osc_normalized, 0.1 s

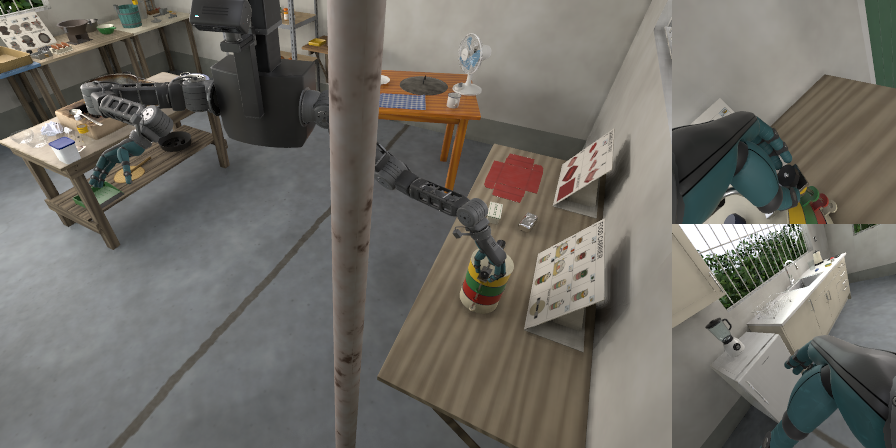R 504 -286 558, 81 17 -55, 13 -98 -12, 96, tips 15 -12 123, 21 106 124, 4 106 125, -13 107 122. L 288 846 232, 1 0 -100, -49 -87 0, 32, tips 15 -24 124, 23 -70 125, 6 -70 125, -10 -40 66. Base. Camera 1248 593 1219, -72 -19 -66, -25 97 -1

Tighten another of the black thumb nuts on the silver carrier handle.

[0.000, 0.000, 0.000, 0.000, 0.000, 0.000, -1.00, 0.000, 0.000, 0.000, 0.000, 0.000, 0.000, 0.000, 0.000, 0.000, 0.000, 0.000, 0.000, 0.000, 0.000, 0.000, 0.000, 0.000, 0.000, 0.54, 0.000, -0.015, 0.000, 0.000, 0.015, 0.000, 0.000, 0.015, 0.000, 0.000, 0.000, 0.000, 0.000, 0.000, 0.000]
